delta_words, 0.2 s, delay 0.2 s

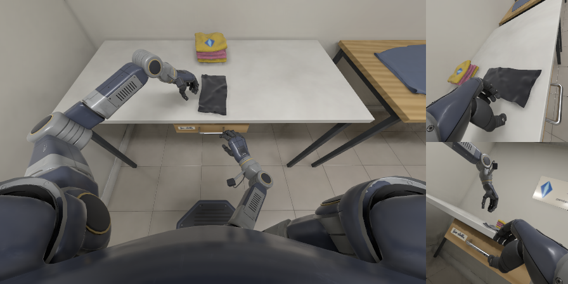R 48 564 326, -46 62 64, -17 -77 62, 33, tips 15 23 124, 21 71 125, 4 71 125, -12 72 122, -28 73 109. L -102 455 512, 6 100 6, -65 8 -75, 36, tips 15 -21 124, 21 -72 125, 4 -72 125, -13 -72 122, -27 -75 110. Base. Head 0 60. Camera 1345, 0 87 50, 100 0 0

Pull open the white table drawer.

R left 21 down 26 away 11 tipaway 6 cw 6 tipleft 4 close 1t500500500i500500500m500500500r500500500l500500500 L right 7 away 36 tipnear 1 ccw 4 tipleft 1 open 1t500500500i500500500m500500500r500500500l500500500 B500500500 E500499
